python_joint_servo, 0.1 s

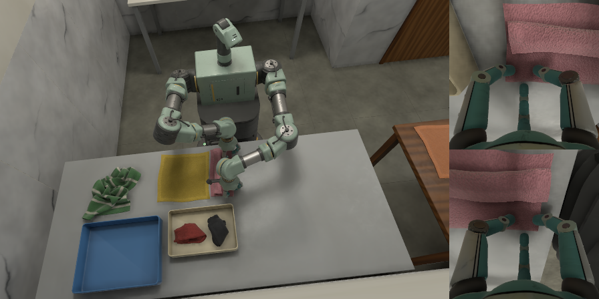R joints 111 10 -118 131 -109 69 127, 317 -25 822, 0 0 -100, -86 51 0, 35, tips 0 -26 146, 22 13 146, -22 13 146. L joints 91 5 -97 79 -120 101 -108, 516 -39 821, 0 1 -100, -87 -49 0, 35, tips 0 26 146, 22 -13 146, -22 -13 146. Torso joints 262. Base. Camera 955 -42 2029, -48 0 -88, 9 99 -5
right.servo_j([1.932, 0.176, -2.055, 2.282, -1.895, 1.208, 2.215])
right.gripper.move(0.035)
right.move_thumb(0.000, -0.026, 0.146)
right.move_index(0.022, 0.013, 0.146)
right.move_middle(-0.022, 0.013, 0.146)
left.servo_j([1.588, 0.084, -1.688, 1.382, -2.086, 1.763, -1.879])
left.gripper.move(0.035)
left.move_thumb(0.000, 0.026, 0.146)
left.move_index(0.022, -0.013, 0.146)
left.move_middle(-0.022, -0.013, 0.146)
torso.move(0.262)
base.move(0.000, 0.000, 0.000)

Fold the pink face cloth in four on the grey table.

right.servo_j([1.931, 0.179, -2.057, 2.283, -1.897, 1.207, 2.214])
right.gripper.move(0.037)
right.move_thumb(0.000, -0.026, 0.147)
right.move_index(0.024, 0.014, 0.148)
left.servo_j([1.585, 0.084, -1.689, 1.382, -2.088, 1.761, -1.878])
left.gripper.move(0.036)
left.move_thumb(0.000, 0.026, 0.147)
left.move_index(0.023, -0.012, 0.147)
left.move_middle(-0.023, -0.013, 0.146)
